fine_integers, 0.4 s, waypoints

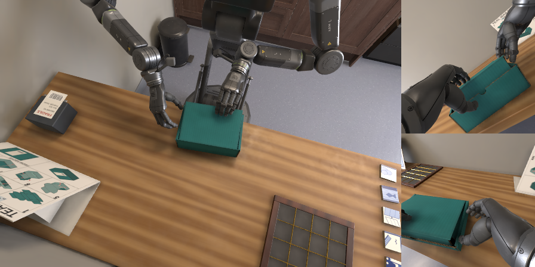R 445 -77 912, -5 59 -81, 100 2 -5, 62, tips 12 9 125, 21 86 125, 4 86 125, -12 87 122, -27 89 109. L 370 69 923, 61 -5 -79, -79 6 -62, 58, tips 15 -10 124, 21 -83 125, 4 -83 125, -13 -84 122, -27 -86 109. Base. Camera 781 113 1590, -39 -12 -91, -31 95 1
44536,-7746,91227,-18396,-18476,-5493,6190,1183,919,12497,2122,8606,12510,418,8612,12535,-1241,8676,12165,-2740,8881,10934,36970,6896,92344,-17779,19152,-6605,5796,1549,-1049,12406,2068,-8345,12514,417,-8344,12513,-1263,-8407,12195,-2727,-8645,10916,0,0,0

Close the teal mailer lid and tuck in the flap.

44411,-9491,93806,-18437,-18535,-5648,6362,1482,747,12421,2126,8681,12582,420,8630,12537,-1238,8696,12165,-2734,8880,10942,36340,6677,89438,-18570,19393,-5798,5824,1553,-1029,12405,2064,-8349,12524,414,-8324,12509,-1260,-8427,12196,-2727,-8640,10918,3,-3,-4
